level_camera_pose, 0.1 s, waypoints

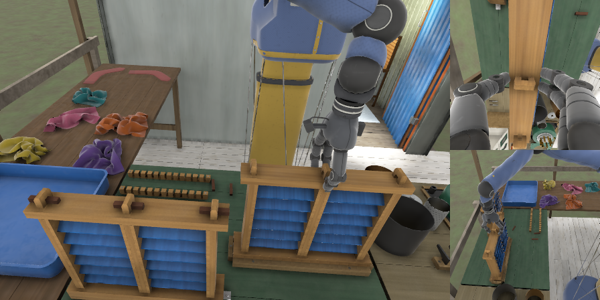R 271 451 525, 0 100 1, 4 -1 100, 54, tips 0 -40 176, 15 37 178, -15 37 177. Base. Camera 1613, 2 59 81, 100 -4 0
R568613381500600501504499600054t500500500i500500500m500500500 B500500500

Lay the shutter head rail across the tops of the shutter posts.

R568613381500600500504500600041t500499500i500501500m500501500
